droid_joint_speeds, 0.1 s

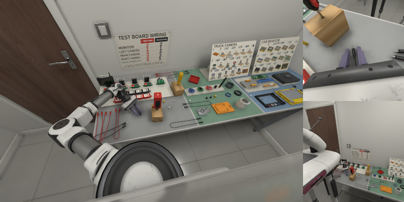R joints -57 77 105 87 -127 -91 -70, 637 -5 21, -58 -53 -62, -68 74 0, 22. Torso joints 670. Base. Head -11 52. Camera 244 -15 655, 60 -12 -79, -20 -98 0

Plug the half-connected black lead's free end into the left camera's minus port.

[0.01, -0.03, 0.02, -0.03, 0.02, 0.01, 0.02, 0.80, 0.000, 0.000, 0.000, 0.00, 0.00, 0.00]
